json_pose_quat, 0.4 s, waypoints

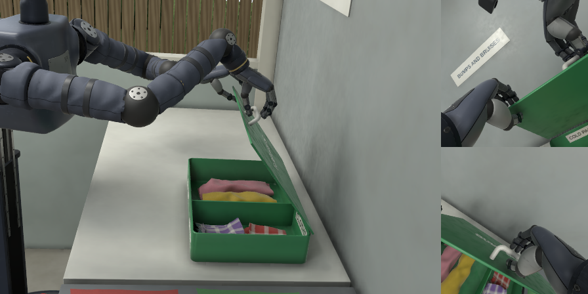R 648 89 340, 4 1 -100, 97 24 4, 21, tips 15 29 124, 21 65 125, 4 65 125, -12 65 122, -28 67 109. L 578 259 332, 72 18 -67, -65 -16 -74, 23, tips 15 -28 124, 21 -66 125, 4 -66 125, -12 -67 122, -27 -68 109. Base. Camera 746 -1334 832, -12 91 -39, 98 17 8
{"right": {"position": [0.648, 0.089, 0.340], "rotation": [0.012, 0.618, 0.786, 0.016], "gripper": 0.021, "thumb": [0.015, 0.029, 0.124], "index": [0.021, 0.065, 0.125], "middle": [0.004, 0.065, 0.125], "ring": [-0.012, 0.065, 0.122], "little": [-0.028, 0.067, 0.109]}, "left": {"position": [0.578, 0.259, 0.332], "rotation": [0.321, -0.718, 0.564, -0.250], "gripper": 0.023, "thumb": [0.015, -0.028, 0.124], "index": [0.021, -0.066, 0.125], "middle": [0.004, -0.066, 0.125], "ring": [-0.012, -0.067, 0.122], "little": [-0.027, -0.068, 0.109]}, "base": [0.000, 0.000, 0.000]}

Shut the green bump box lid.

{"right": {"gripper": 0.010, "thumb": [0.015, 0.034, 0.124], "index": [0.021, 0.059, 0.125], "middle": [0.004, 0.057, 0.125], "ring": [-0.012, 0.057, 0.122], "little": [-0.028, 0.059, 0.109]}, "left": {"gripper": 0.021, "thumb": [0.015, -0.030, 0.124], "middle": [0.004, -0.066, 0.126], "little": [-0.028, -0.068, 0.109]}}
